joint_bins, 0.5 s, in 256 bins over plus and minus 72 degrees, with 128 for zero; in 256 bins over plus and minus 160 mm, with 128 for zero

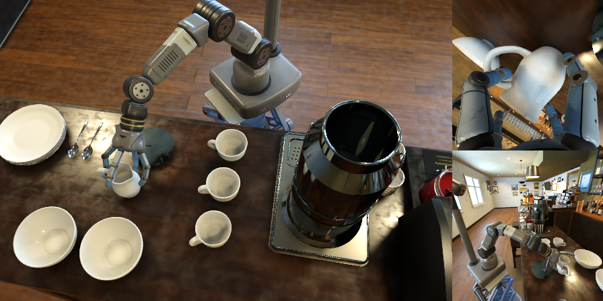R joints 78 28 77 38 33 -141, 214 -563 75, 47 -62 -62, 79 61 -1, 79, tips 0 -41 123, 69 0 123, 0 52 123, -72 0 123. Torso joints 206. Camera 729 -554 938, -42 25 -87, 57 82 -4

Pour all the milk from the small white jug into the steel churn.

128 129 126 128 128 129 151 128 129 128 128 128 128 128 124 128 128 128 128 128
